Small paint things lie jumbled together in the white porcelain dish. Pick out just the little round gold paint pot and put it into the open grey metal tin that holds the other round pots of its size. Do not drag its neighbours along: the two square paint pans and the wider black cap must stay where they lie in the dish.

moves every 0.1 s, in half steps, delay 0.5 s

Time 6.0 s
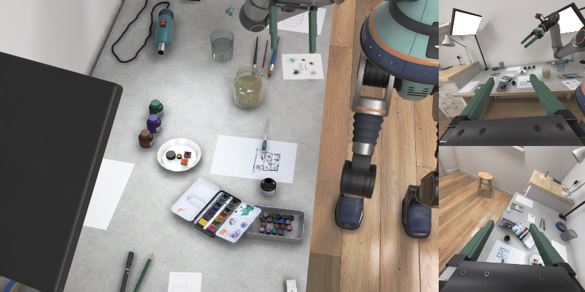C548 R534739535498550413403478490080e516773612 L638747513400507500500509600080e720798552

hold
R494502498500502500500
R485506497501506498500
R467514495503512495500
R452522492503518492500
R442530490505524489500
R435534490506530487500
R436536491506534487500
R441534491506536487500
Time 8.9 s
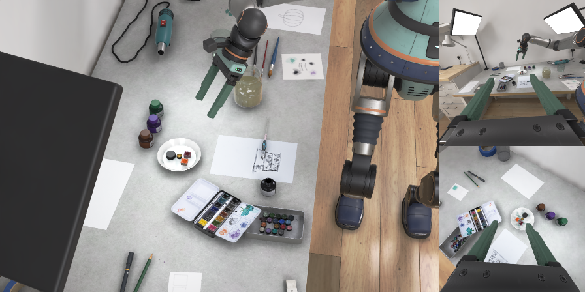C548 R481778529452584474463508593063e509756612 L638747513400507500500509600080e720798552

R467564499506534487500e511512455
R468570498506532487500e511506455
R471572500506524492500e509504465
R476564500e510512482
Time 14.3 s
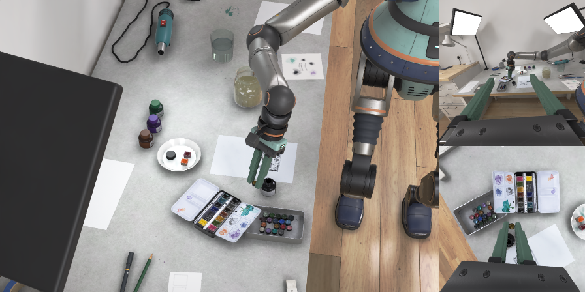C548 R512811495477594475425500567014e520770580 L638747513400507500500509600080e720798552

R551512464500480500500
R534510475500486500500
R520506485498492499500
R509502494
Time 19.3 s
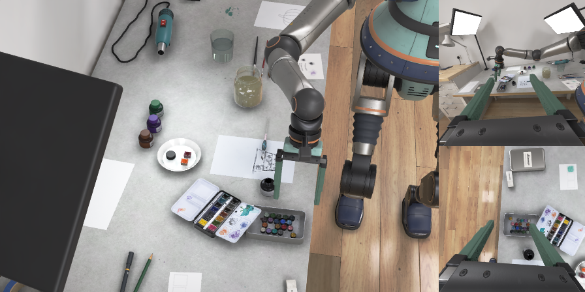C548 R534797473493594466402500520080e531763560 L638747513400507500500509600080e720798552

hold
hold
hold
hold
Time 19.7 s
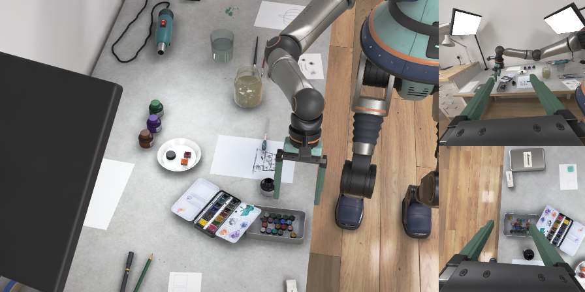C548 R534797473493594466402500520080e531763560 L638747513400507500500509600080e720798552

done
